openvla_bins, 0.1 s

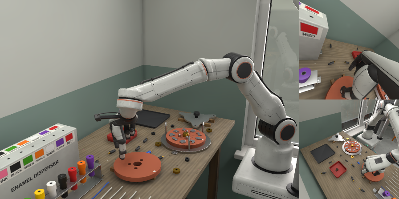R -123 204 1155, 2 94 33, -32 -31 90, 45, tips 21 21 175, 21 112 177, 8 62 106, -14 57 94, -31 56 85. Base. Camera 648, -1 -94 -33

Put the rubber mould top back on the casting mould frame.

128 128 128 128 128 128 84 128 128 128 128 128 128 128 128 128 128 128 128 128 128 128 127 128 128
